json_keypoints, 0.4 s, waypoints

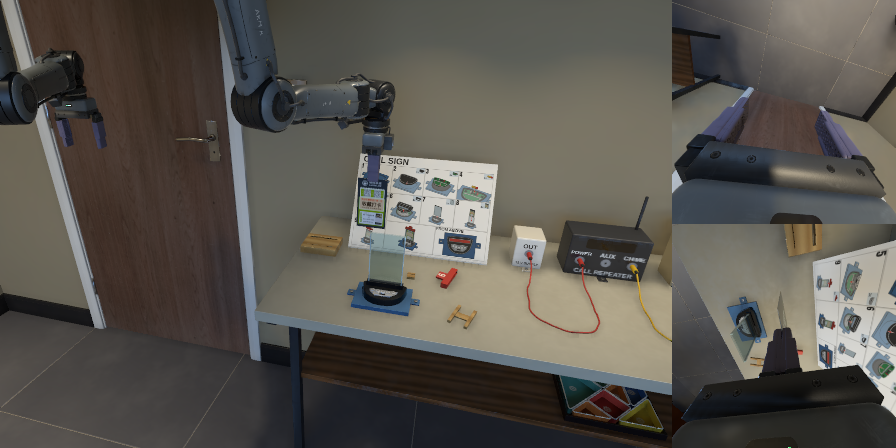R 426 -425 1040, 1 0 -100, 100 0 1, 0. L 340 390 1091, 0 0 -100, -9 100 0, 94. Base. Camera -652 -600 1416, 88 22 -43, 25 -97 1
{"right": {"points": [425.2, -425.4, 1160.1, 415.9, -425.1, 1040.1, 435.9, -425.1, 1040.2]}, "left": {"points": [339.2, 390.4, 1211.0, 334.4, 447.2, 1091.0, 344.9, 333.7, 1091.0]}, "base": [0.0, 0.0, 0.000]}

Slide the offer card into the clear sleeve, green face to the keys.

{"right": {"points": [302.4, -490.5, 1216.3, 291.6, -490.4, 1096.4, 311.6, -490.4, 1096.3]}, "left": {"points": [339.2, 390.4, 1211.1, 334.4, 447.3, 1091.2, 344.9, 333.8, 1091.1]}, "base": [-0.1, 0.1, 0.000]}
